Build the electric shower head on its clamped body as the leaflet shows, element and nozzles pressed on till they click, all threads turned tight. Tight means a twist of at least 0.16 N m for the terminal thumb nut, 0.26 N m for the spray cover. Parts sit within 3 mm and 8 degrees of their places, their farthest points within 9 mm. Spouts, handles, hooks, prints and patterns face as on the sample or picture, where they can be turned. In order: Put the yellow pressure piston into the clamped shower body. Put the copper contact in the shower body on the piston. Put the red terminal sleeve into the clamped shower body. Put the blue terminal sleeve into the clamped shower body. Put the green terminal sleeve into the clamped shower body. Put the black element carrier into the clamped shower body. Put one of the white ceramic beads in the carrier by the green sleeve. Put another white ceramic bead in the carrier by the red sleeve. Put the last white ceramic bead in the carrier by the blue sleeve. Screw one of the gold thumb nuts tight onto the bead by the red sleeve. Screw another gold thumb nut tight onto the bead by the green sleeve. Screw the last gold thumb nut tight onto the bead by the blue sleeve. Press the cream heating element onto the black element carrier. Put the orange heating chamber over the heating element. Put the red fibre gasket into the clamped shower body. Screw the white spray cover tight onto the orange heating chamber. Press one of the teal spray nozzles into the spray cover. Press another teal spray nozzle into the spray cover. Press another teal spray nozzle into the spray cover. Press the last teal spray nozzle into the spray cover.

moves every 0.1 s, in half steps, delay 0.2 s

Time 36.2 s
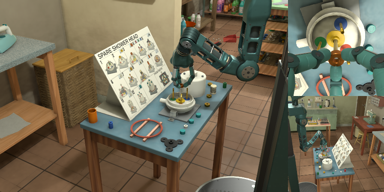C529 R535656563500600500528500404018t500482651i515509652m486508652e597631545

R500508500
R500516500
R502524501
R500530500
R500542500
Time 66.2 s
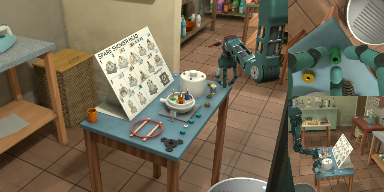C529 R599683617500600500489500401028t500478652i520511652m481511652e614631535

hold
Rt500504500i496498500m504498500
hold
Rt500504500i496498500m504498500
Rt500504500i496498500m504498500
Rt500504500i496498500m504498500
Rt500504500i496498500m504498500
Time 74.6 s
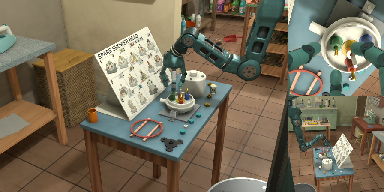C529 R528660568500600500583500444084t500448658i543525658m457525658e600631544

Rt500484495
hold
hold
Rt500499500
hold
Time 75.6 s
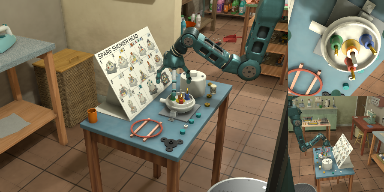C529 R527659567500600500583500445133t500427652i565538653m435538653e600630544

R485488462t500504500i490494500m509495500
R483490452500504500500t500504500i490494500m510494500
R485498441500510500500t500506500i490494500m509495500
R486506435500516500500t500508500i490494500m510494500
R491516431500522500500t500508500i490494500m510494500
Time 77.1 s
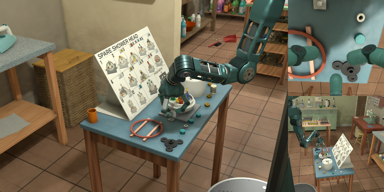C529 R521671520500600500548501412036t500469638i521512637m480512637e588627531

R497524436498524499500t500505500
R499524444500522500500t500494502i498499499m503499499
R500524452500518500500t500502499i499500500m501500500
R500522463498514499500t500504499
R499522477498512499500
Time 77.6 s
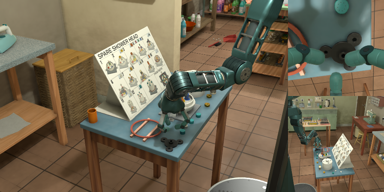C529 R520678504500600501529501404031t500472638i519511636m481511636e581623522

R500520488t500502500
R500516496499502502500
hold
R500502500500500500500
hold
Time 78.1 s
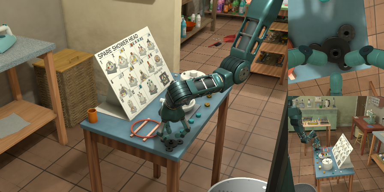C529 R520682500500600500523500403027t500478637i519511636m481511636e579622520

hold
R499508502
R501518503
R502528501
R500532500
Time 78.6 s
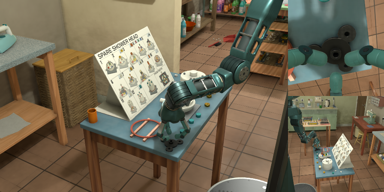C529 R520684501500600500524500403027t500478637i519511636m481511636e579621520

R498528499
R500520500
R500510500
hold
hold
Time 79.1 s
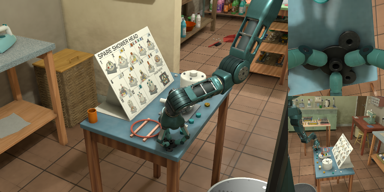C529 R520690501500600500523500403027t500478636i519511636m481511636e578621519

Rt500502500i498499500m502499500
Rt500504500i496498500m504498500
Rt500504500
Rt500504500i496498500m504498500
Rt500504500i496498500m504498500
Ri496498500m504498500
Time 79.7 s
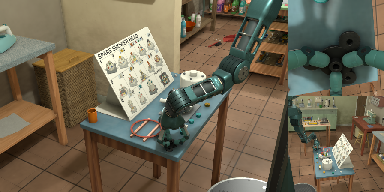C529 R520690501500600500524500403020t500481636i516509636m484509636e578621519

Rt500499500i496498500m499500500
Rt500500499i499499499m502499499
Rt500503498i496498497m505497497
Rt500506497i494497495m508495495
Rt500504498i496497497m505497497
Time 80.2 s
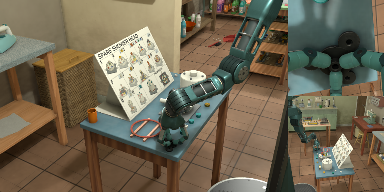C529 R520690501500600500524500403015t500483636i513507636m486508636e578621519

hold
hold
R500488500i495497497m505497497
R500474504
R503462523500496500500t500504498
R507456545500490500500i495497496
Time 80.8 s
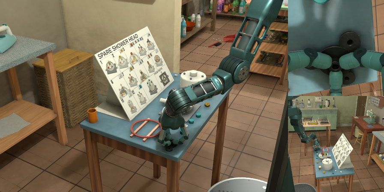C529 R520688501500600500524500403013t500484636i512507636m487507636e579621520

R512452569500488500500t500504497m505496496
R516450587500490500500t500505497i494496496m506496496
R522446592500490500500i493496495m507495495
R524442589500490500500m507495495
R523440586501488498500m507495495
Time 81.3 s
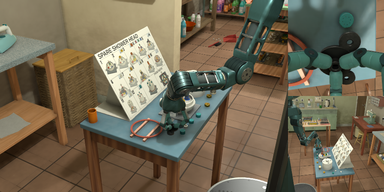C529 R522676517500600500531500405012t500485636i512507636m487507636e588627530

R522442588503486499500m507495495
R520448591503484499500
R521456594500484500500
R524468596500488500500
R528480594502492501500
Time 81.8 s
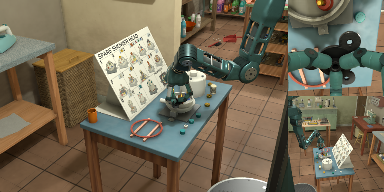C529 R528661541500600500543500410012t500485636i512507635m487507636e596630539

R527492579502494501500
R523500561
R514510536501498498500
R507516516
hold
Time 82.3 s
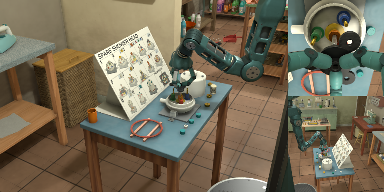C529 R535658562500600499548500413012t500485636i512507635m487507636e602631542

R500504500
hold
hold
R500506500i494495495m506495495
R500514500
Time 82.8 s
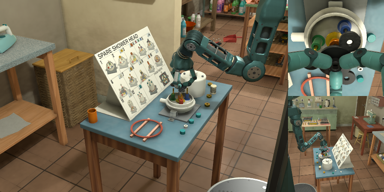C529 R535660563500600500549500413012t500485636i512507635m487507636e603631542

R500520500
R500524500i494495495m506495495
R500532500i494495495m506495495
R500536500i494495495m506495495
R500532500i494495495m506495495
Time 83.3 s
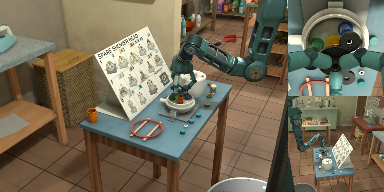C529 R535666563500600500549500413012t500485636i512507635m487507635e605631542

R500522500i494495495m506495495
R500510500i494495495m506495495
Ri494495495m506495495
R500500500i494495495m506495495
Ri494495495m506495495
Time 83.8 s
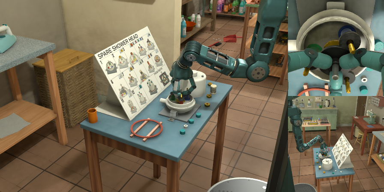C529 R535671563500600500549500413013t500485636i512507636m487507636e607631542

Ri494495495m506495495
Rt500504498i495496497m505496497
Rt500501499i498499499m502499499
Rt500499500i501500500m499500500
Rt500499500i501501500m499501500
Rt500498500i502501500m498501500
Rt500497500i502501500m498501500
Rt500495500i505503500m496502500
Rm496502500
Rt500497501
Rt500498501m498501501
Rt500498501i501500501
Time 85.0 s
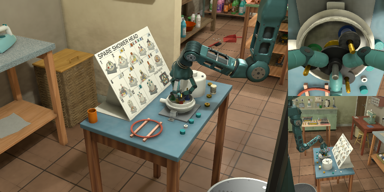C529 R535670563500600500549500413025t500479636i518510636m483510636e607631542

R500498500
R500496500
hold
Rt500501500
hold
hold
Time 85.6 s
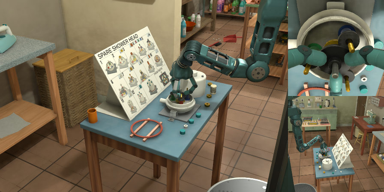C529 R535670563500600500549500413027t500477637i519511637m481511637e607631542

R500492500t500501500
R500484500
R500476500
R500470500
R500472500
R500480500
R500490500
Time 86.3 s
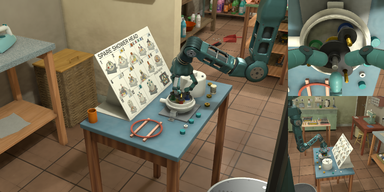C529 R535664563500600500549500413027t500478637i519511637m481511637e605631542

R500496500
hold
hold
R495490497502500501500t500497500i502501500m497502500
R487480490t500492500i507504500m493504500
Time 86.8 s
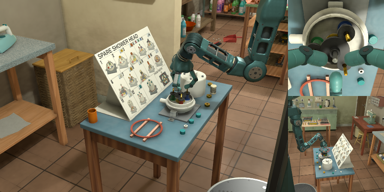C529 R535662563500600500549500413027t500478637i519511637m481511637e604631542

R481474469t500488503i512507504m488507504
R480478445t500487509i515508512m486508512
R491500422500502500500t500485515i512507513m488507513
R503526408498506499500t500484511i515509510m485509510
R513542402498508499500t500487506i511506505m489507505
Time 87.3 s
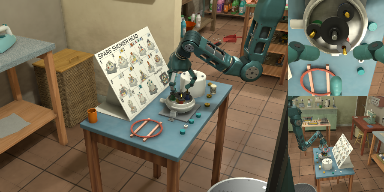C529 R532658552499600501548501412063t500461647i535520647m465520647e599630541

R517548404498508499500
R522552407498506499500
R524554412t500498499
R521554425499498502500t500498500
R518552444499494502500t500499500
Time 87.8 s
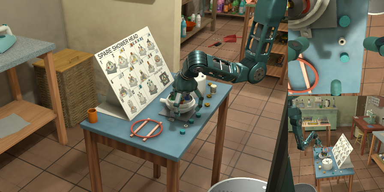C529 R537671526500600501543500410088t500448652i546526652m454526652e602631537

R513544468498492499500
R507532488498494499500
R501516498
hold
hold
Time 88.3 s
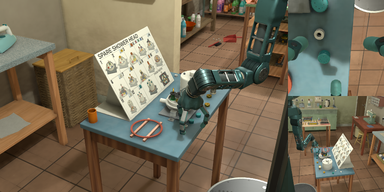C529 R539681518500600500547501412089t500447652i546526652m454526652e604631537

hold
R500512500
R500522500
R503526499
R504524497
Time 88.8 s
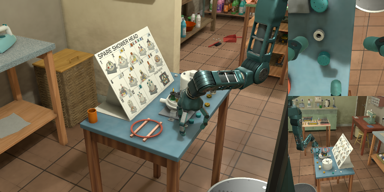C529 R539683518500600500547500412089t500447652i546526652m454526652e604631537

R511514497
R517504494
R518500492
R516500493
R509500496
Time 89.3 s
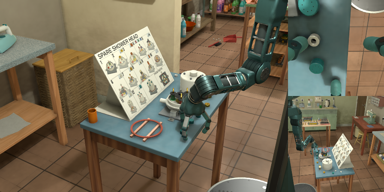C529 R542687517500600500548500412089t500447652i546526652m454526652e606631538

hold
hold
R500490500
R500482500
R500480500
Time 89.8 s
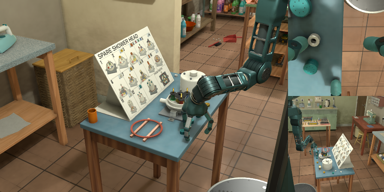C529 R544686516500600500547500412089t500447652i546526652m454526652e607631538

R502482501
R500488500
hold
hold
hold
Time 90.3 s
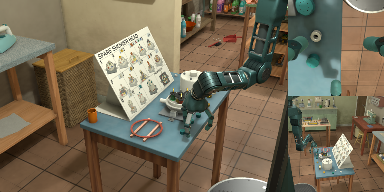C529 R544682517500600500548500412089t500447652i546526652m454526652e607631538

R501500503500496500500t500506500i495497500m505497500
R499498506500492500500t500511497i490494496m510494496
R498498512500486500500t500512494i490494494m510494494
R495498518500482500500t500511490i490494489m510494490
R495498522500476500500t500512487i489494487m511494487
R493494526500472500500t500512491i490494491m510494491
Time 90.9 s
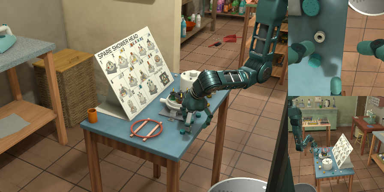C529 R543682519500600500556500417061t500461646i534519646m466520646e608631539

R494496527500470500500t500508495i491495495m509495495
R494496524500470500500i494497499m508496499
R495496520500474500500t500502499i495497499
R496498516499480502500t500503500i497498500
R497504510499486502500t500505500
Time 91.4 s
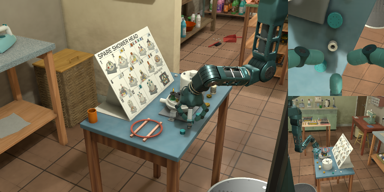C529 R541681525500600500575500434033t500473637i521512636m480512637e613631542

R499512506500490500500t500500499i495497498m504497498
R499514502500494500500t500501500i499500500m500500499
R500510500t500502499i497498498m503498498
Rt500503500i502501501m498501501
R500502500
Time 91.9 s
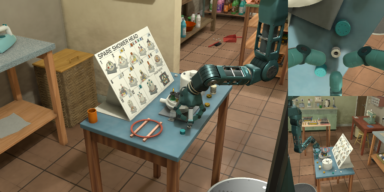C529 R541683527500600499580500441025t500477636i517510635m483510635e615631543

Rm498501501
hold
hold
R500508500
R500518500
R500528500
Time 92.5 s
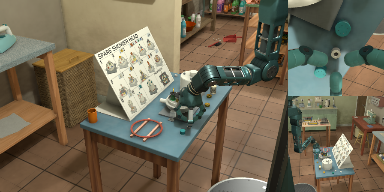C529 R541684527500600499580500440027t500478636i519511636m481511636e616631543

R500532500
R500528500
R500520500
hold
R500502500
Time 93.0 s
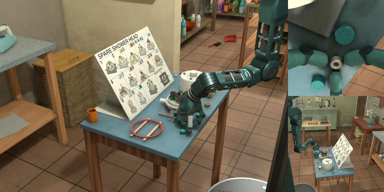C529 R541691527500600499580500440027t500478636i519511636m481511636e616631543

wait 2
Rt500505500i496498500m504498500
hold
Rt500504500i496498500m504498500
Rt500504500i496498500m504498500
Ri496498500m504498500
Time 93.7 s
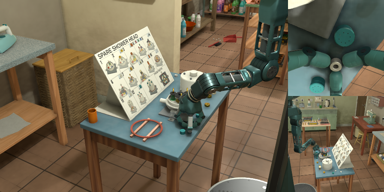C529 R541691527500600499580500440018t500483636i515509636m485509636e616631543

Rt500503500i496498500m504498500
Rt500499500i499500500m501500500
Rt500501499i498499498m503499498
Rt500503497i495497496m505497496
Rt500505497i494496495m506496495
hold
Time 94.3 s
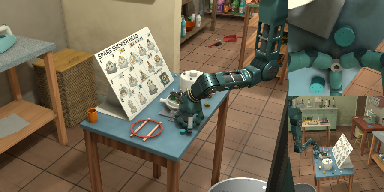C529 R541691527500600499580500440012t500486636i512507636m488507636e616631543

Rt500503498
hold
Ri495497497
hold
R500494500
R500484500
R499468506
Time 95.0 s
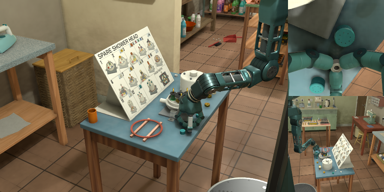C529 R541691527500600499580500440011t500487635i512507635m488507635e616631543

R495450513503498499500
R491436529
R485428547500498500500
R480426560500496500500
R480426564
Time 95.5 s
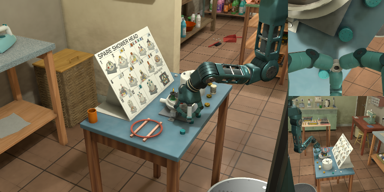C529 R539677533500600500581500442011t500487635i512507635m488507635e615631543

R477430570501496498500
R475440578500494500500
R472458583500494500500
R470476586501494498500
R471490580
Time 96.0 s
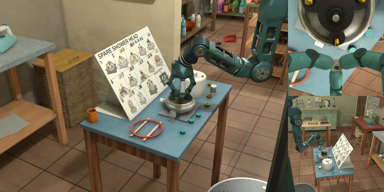C529 R533661552500600500584500445011t500487635i512507635m488507635e607631542

R476502567502496501500
R484512546
R492516523
R499514506
R502508501
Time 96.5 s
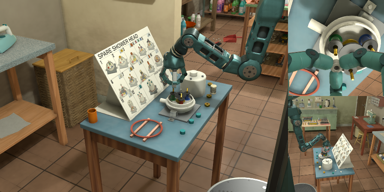C529 R527661567500600500585500448011t500487635i512507635m488507635e601631544

hold
hold
R498508499
R498518499
R500528500
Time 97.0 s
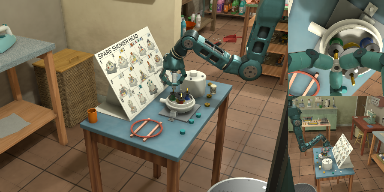C529 R527662568500600500585500448011t500487635i512507635m488507635e602631544

R500530500
R500528500t500502499i494496496
R500524500
R500516500
hold
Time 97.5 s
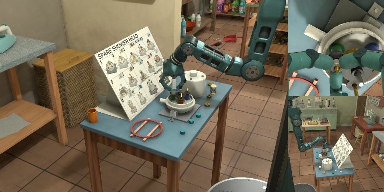C529 R527670568500600500585500448011t500486635i512507635m488507635e604631544

hold
Rt500502499i496497497m504497497
Rt500501500i499499499m501499499
Rt500499500i501500500m499500500
Ri501501500m499501500
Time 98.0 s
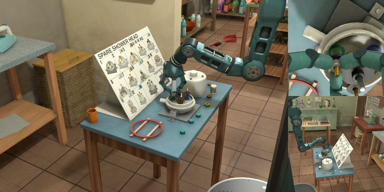C529 R527671568500600500585500448011t500486635i512507635m488507635e604631544

Rt500498500i502501500m498501500
Rt500497500i502501500m498501500
Rt500496500i504502500m496502500
Rm497502500
Rt500497500i502501500
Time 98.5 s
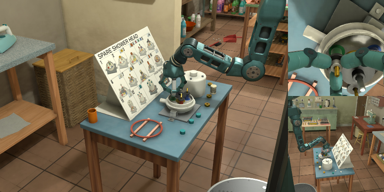C529 R527671568500600500585500448018t500483635i515509635m485509635e604631544

hold
Rt500499500
R500498500
R500494500t500501500
hold
Rt500500501i501500501m500500501
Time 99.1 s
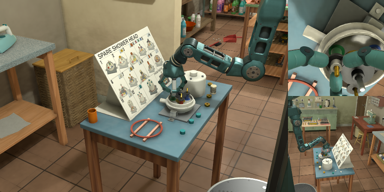C529 R527670568500600500585500448023t500480635i517510635m483510635e604631544

Rt500499501m499500501
hold
R500498500
R500488500
R500476500
R501466503
R502462508500504500500
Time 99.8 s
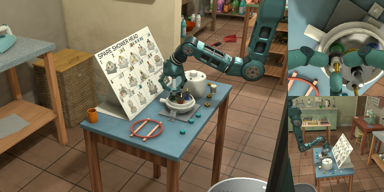C529 R527668568500600500585500448024t500480636i517510636m482510636e603631544

R508468527498512499500
R514478549498518499500
R523488574500524500500
R527494591500530500500
R529496599501532498500
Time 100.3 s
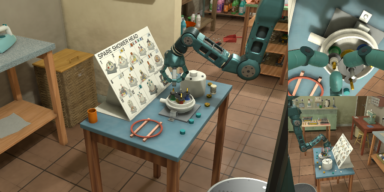C529 R530661577500600500578500438024t500480636i517510636m482510636e600630546

R528498602503532499500
R527502604503532499500
R528504602500532500500
R528508602500532500500
R530514602503532499500
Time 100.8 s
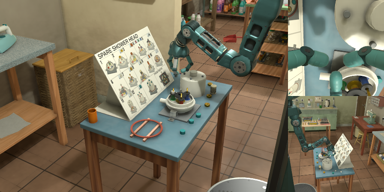C529 R538661605500600499556499417024t500480636i517510636m482510636e596629554

R529524599503532499500
R530536594503532499500
R529548587503530499500
R528558577502528501500
R522564558502524501500
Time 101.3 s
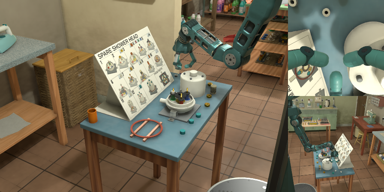C529 R546668631500600500530499405024t500480636i517510636m482510636e592626565

R514562537502520501500
R506550517503512499500
R501534503
R499518497
R499506497500500500500
